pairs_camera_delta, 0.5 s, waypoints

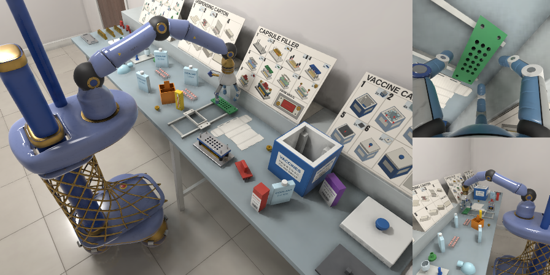R 105 -210 1434, 1 72 69, 78 -44 44, 83, tips 0 -62 147, 37 22 147, -37 22 147. Base. Camera 906, 0 -72 -69

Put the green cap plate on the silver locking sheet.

position x=+3 y=+27 z=+26 rotation rx=+0.3 ry=+0.2 rz=+0.3 thumb thumb_x=+0 thumb_y=-1 thumb_z=-1 index index_x=+0 index_y=+0 index_z=+0 middle middle_x=+0 middle_y=+0 middle_z=+0 | base forward=+0 left=+0 turn_left=+0.0
